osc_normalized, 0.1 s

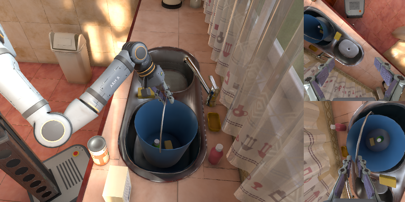R 514 -457 1125, 35 -36 -87, -58 64 -50, 16. L 608 -20 1423, 0 0 -100, 0 100 0, 106. Camera 146 -854 1708, 40 54 -74, 80 -60 0

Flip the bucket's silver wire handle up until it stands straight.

[0.004, -0.002, -0.002, 0.000, -0.001, -0.004, -0.06, 0.000, 0.000, 0.000, 0.000, 0.000, 0.000, -1.00]
